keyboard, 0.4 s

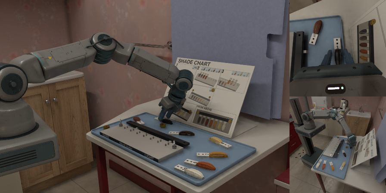R 65 477 1324, -36 83 42, 76 0 65, 39. Base. Camera 510, -1 27 96, 100 5 0

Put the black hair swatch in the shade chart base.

> f2 x17
